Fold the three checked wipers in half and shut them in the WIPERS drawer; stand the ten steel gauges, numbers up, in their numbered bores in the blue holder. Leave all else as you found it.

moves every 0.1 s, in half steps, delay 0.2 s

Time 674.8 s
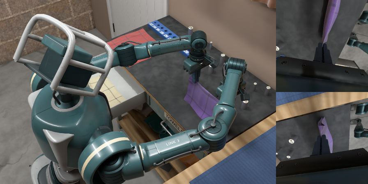C545 R575739460499600499416499446002e546692391 L549740502500600500416500446002e475703509

R462492481 L462494481500500502500e473498536
R462498481 L462498481e474498534
R463500479 L463500481e474492532
R463500479 L463500481e475488529
R463500479 L461500479e475492527
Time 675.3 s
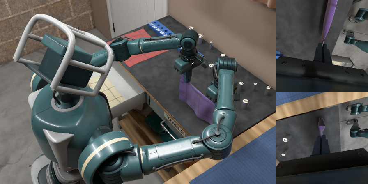C545 R565736455499600499416499446002e548691383 L538737497500600500416500446002e468702518

R463500479 L461500479e478488525
R463500479 L463500479e478484525
R461500479 L463500479e478480521
R461498477 L461500479e478478521
R463500477 L461500479e479488518
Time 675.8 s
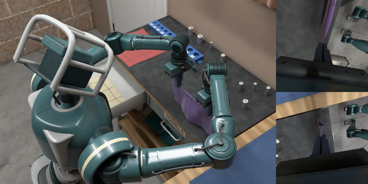C545 R555736450499600499416499446002e548691375 L528737491500600500416500446002e462698525

R465500478 L463500479e484496513
R465500478 L465502478
R465498478 L465500480
R467498480 L467498480e486490511
R481500487 L479500488
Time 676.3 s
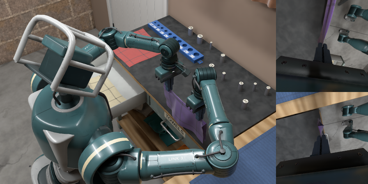C545 R545736444499600499416499446002e548691369 L518737485500600500416500446002e458697529

R493502495
hold
hold
hold
hold
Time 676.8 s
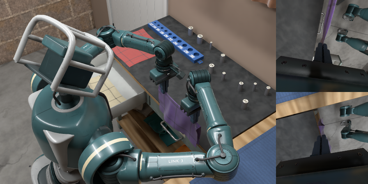C545 R542736442499600499416499446002e548691368 L515737483500600500416499446002e457695529

hold
hold
hold
B500503500
B500506500
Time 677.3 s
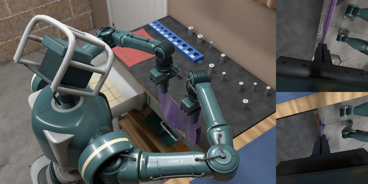C545 R542736442499600499416499446002e548691368 L515737483500600500416499446002e457695529

B500509500
B500512500
B500515500
B500517500
B500519499
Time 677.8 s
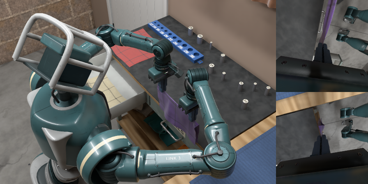C545 R539736445499600499416499446002e545691372 L513737487499600500416499446002e454695534

B500522499
B500524500
B500527500
B501529500
B501530499
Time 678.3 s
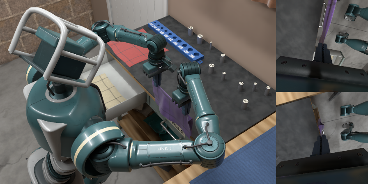C545 R533736455499600499416499446002e539691382 L506737496500600500416500446002e448695544

B500532499
B500534499
R500498500500500498500 B500536500
B500537500
B500538500
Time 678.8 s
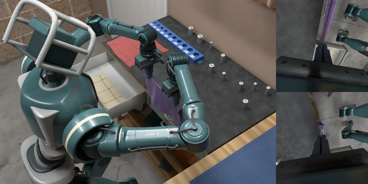C545 R524736469499600499416499446002e529691397 L497737510500600500416500446002e439695558

B500539499
B500539499
B501540499
B501541500
B500541500
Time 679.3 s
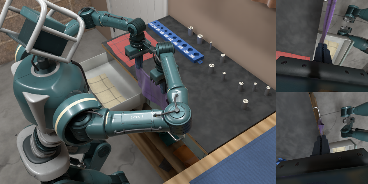C545 R513736486500600499416499446002e518691414 L486737527500600500415500447002e428695576

B500541499
B500540499
B500540499
B500539500
B501539500
